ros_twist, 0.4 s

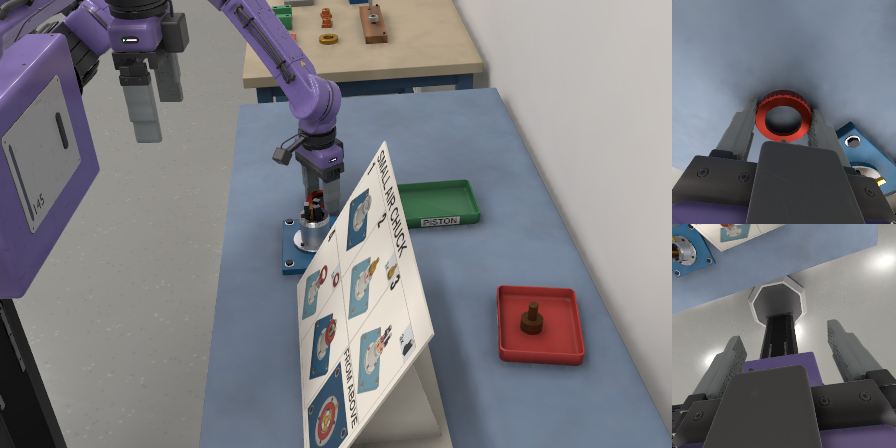R 343 -107 422, 0 0 -100, 0 -100 0, 94. L 474 328 13, 0 0 -100, 61 -79 0, 58. Base. Camera 632 -935 835, -9 82 -57, 100 7 -5

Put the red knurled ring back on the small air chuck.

right_twist: {linear: {x: 0.000, y: 0.000, z: 0.000}, angular: {x: 0.00, y: 0.00, z: 0.00}}
right_gripper: {position: 0.094}
left_twist: {linear: {x: -0.001, y: -0.004, z: 0.144}, angular: {x: 0.00, y: 0.00, z: 0.01}}
left_gripper: {position: 0.049}
cmd_vel: {linear: {x: 0.000, y: 0.000}, angular: {z: 0.000}}
